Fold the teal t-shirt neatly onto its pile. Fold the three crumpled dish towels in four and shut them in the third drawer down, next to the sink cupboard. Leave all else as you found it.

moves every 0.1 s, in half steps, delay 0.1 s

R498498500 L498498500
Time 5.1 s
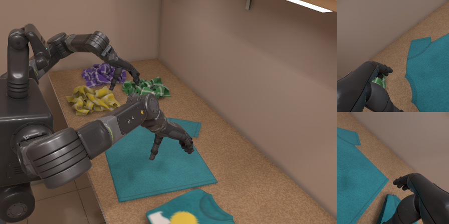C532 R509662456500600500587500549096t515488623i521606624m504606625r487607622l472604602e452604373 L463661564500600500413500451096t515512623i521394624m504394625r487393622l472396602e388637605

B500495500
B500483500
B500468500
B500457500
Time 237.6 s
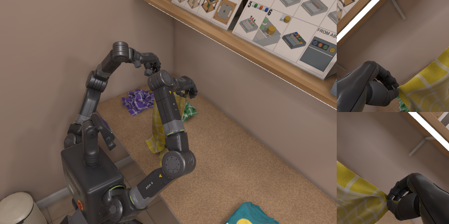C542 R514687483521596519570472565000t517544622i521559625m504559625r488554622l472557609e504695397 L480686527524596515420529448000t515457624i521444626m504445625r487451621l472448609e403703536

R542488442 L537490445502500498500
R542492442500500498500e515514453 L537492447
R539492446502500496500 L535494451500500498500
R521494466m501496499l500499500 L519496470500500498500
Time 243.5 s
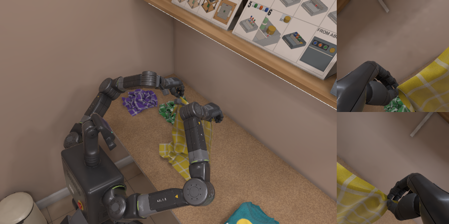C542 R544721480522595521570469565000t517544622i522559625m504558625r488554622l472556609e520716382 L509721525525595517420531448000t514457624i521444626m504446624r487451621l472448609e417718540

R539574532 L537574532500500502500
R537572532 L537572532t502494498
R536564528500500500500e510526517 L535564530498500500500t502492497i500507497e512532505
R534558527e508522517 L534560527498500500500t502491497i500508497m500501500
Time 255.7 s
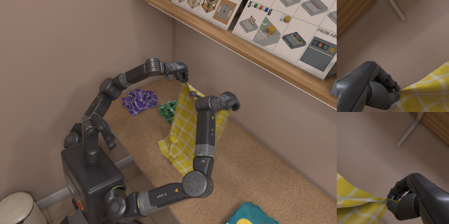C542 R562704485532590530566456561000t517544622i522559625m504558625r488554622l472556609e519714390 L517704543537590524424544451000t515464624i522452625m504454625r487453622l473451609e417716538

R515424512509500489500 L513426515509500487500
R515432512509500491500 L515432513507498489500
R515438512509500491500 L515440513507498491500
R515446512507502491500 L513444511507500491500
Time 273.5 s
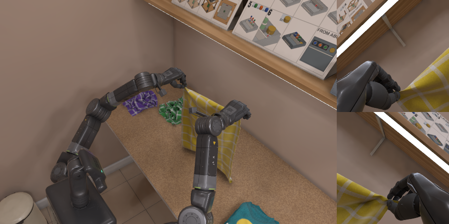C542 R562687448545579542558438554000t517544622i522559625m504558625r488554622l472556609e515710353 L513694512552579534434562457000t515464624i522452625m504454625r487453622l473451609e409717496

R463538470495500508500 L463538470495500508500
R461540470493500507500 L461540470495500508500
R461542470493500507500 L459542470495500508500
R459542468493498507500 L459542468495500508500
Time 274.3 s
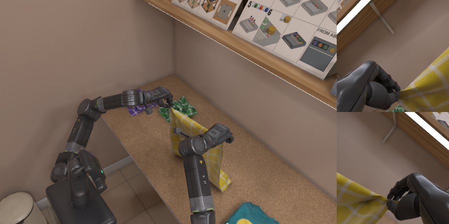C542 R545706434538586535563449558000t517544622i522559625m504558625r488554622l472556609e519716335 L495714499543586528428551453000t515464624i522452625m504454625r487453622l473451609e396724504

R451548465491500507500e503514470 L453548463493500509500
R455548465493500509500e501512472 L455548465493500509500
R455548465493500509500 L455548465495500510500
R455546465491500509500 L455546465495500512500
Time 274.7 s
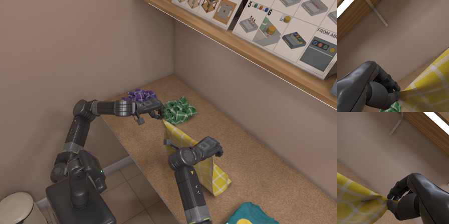C542 R535718427533589531566455561000t517544622i522559625m504558625r488554622l472556609e519718328 L485725491537590524425544451000t515464624i522452625m504454625r487453622l473451609e389727506

R455544465491500509500 L457544466493500511500
R459542468491500509500 L459542468493500509500
R459542470491500507500 L459542468493500509500
R461540470493500507500 L461540470495500510500
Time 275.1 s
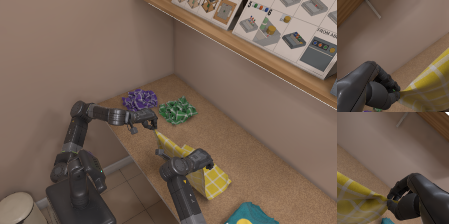C542 R526728419527593525568463563000t517544622i522559625m504558625r488554622l472556609e519721322 L476735484531593520422537449000t515464624i522452625m504454625r487453622l473451609e385729508

R463538470493498507500 L463538470495500510500
R467536471493500507500e496504482 L464536472495500508500e484502502
R466534475493500507500 L466534475495500508500
R468530477493500505500 L468530475495500508500
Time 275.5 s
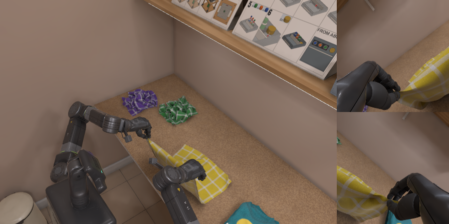C542 R519736414523595521570469564000t517544622i522559625m504558625r488554622l472556609e519723318 L469743478526595517420531448000t515464624i523452625m504454625r487453622l473451609e382731508

R468530477493500505500 L470530477495500508500
R472528477495500506500 L472528477495500508500
R472528477495500506500 L472526477495500506500
R474526479495500506500 L474524479495500506500
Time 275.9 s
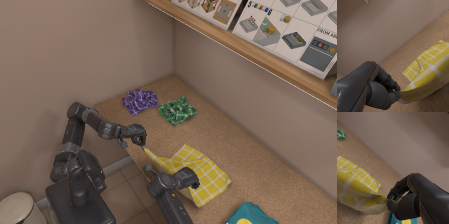C542 R511744408518597517571475566000t517544622i522559625m504558625r488554622l472556609e519725315 L461751472520597513419524447000t515464624i523452625m504454625r487453622l473451609e380732509

R474522481495500506500 L476524482497500506500
R483514488496500504500 L483514488
L492504495498500502500
hold
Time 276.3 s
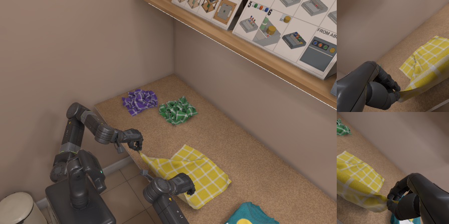C542 R507748405516598514572479566000t517544622i522559625m504558625r488554622l472556609e518726314 L457755469518598512418521447000t515464624i523452625m504454625r487453622l473451609e379733509

hold
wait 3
R498496500
hold
hold
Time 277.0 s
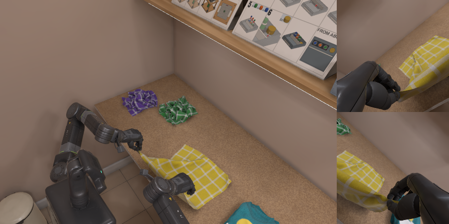C542 R507748405515598514572479566000t517544622i522559625m504558625r488554622l472556609e519726314 L457755469517598511418521446000t515464624i523452625m504454625r487453622l473451609e379733509

hold
hold
R509504507 L507504507
R523510516502500498500 L515512513502500498500
R528514523 L520516518
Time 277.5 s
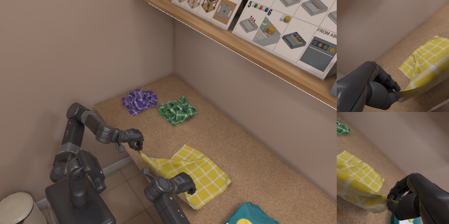C542 R509749406516598514572479566000t517544622i522559625m504558625r488554622l472556609e519726315 L458756470517598511418521447000t515464624i523452625m504454625r487453622l473451609e379734509

R526514523e505506507 L520514518502500498500
R526514523502500498500e504504504 L520516518502500498500
R528514523 L520516518502500496500
R530518525502500498500 L522518518
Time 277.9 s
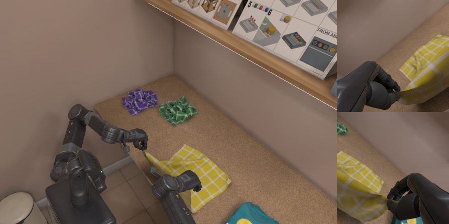C542 R515752412516597515572477566000t517544622i522559625m504558625r488554622l472556609e520728316 L464760475519597513418522447000t515464624i523452625m504454625r487453622l473451609e380737510

R530520525502500496500 L524518520502500496500e498512504
R532522525502500496500 L524522520502500496500e500512502
R532524525 L524522520503500494500
R534526527504500496500 L528524521503498494500
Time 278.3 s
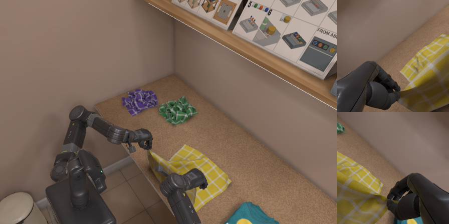C542 R523757418518597516571476566000t517544622i522559625m504558625r488554622l472556609e522731319 L469765479521597514419525447000t515464624i523452625m504454625r487453622l473451609e380740510

R535528530 L528528523503498494500
R537532530504500496500 L530530523505498494500
R537536530504500496500 L530530527505498494500
R537538530504500496500 L532530525505498494500
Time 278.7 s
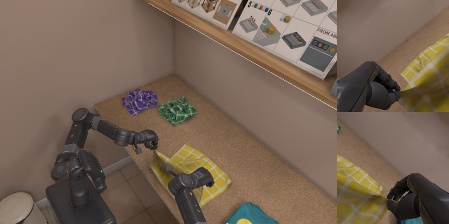C542 R531764425520596519570473565000t517544622i522559625m504558625r488554622l472556609e524735323 L476772485524596517421529447000t515464624i523452625m504454625r487453622l473451609e382745511

R539538530505500494500e506516519 L532532525505500494500
R539538530505500494500 L534532525503500494500
R539540532505500494500 L534532527503498492500
R541540532 L534532527505498492500e512516499
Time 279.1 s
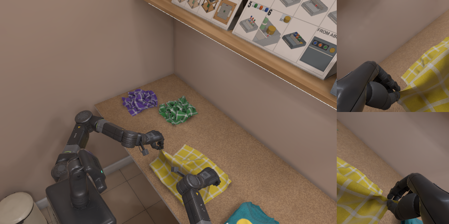C542 R539772431523595521570469565000t517544622i522559625m504558625r488554622l472556609e525739326 L483778490527594519422533447000t515464624i523452625m504454625r487453622l473451609e384750511

R541538532504500496500 L534530527505498494500
R539536530504500496500 L534526527505498494500
R537536530504502496500 L534526525505498494500
R537532530 L532524525505496494500
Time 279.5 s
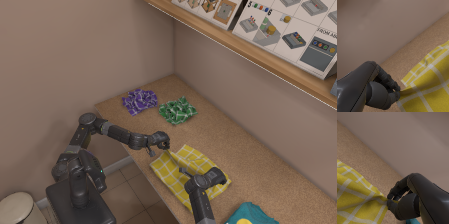C542 R549782439525594523569466564000t517544622i522559625m504558625r488554622l472556609e527745332 L492786497531592523424539447000t515464624i523452625m504454625r487453622l473451609e387753511

R536532528502500496500 L530524525503496494500
R536530526e502514524 L530522525503498494500
R532528525502500496500e501512526 L528520523505498494500
R530524525504500496500 L528518521505498494500
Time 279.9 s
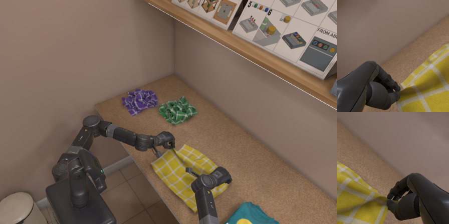C542 R558789446527593525568464563000t517544622i522559625m504558625r488554622l472556609e528749338 L499791503534590525427543446000t515464624i523452625m504454625r487453622l473451609e391758510

R528526523 L526520521505498494500
R528520523502500498500 L524516518
R526520521502500496500 L522516518502498496500e517508496
R524520518 L520512518503498494500e517506496
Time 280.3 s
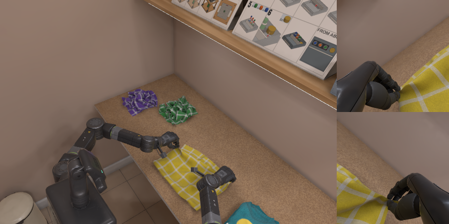C542 R564795451528592526568462563000t517544622i522559625m504558625r488554622l472556609e528752343 L505796508536589528429546447000t515464624i522452625m504454625r487453622l473451609e395761509

R524520518502500498500 L521512516
R524520518502500498500 L521514516502498496500
R521516516 L519510516504498496500
R511508509502500498500 L511506509
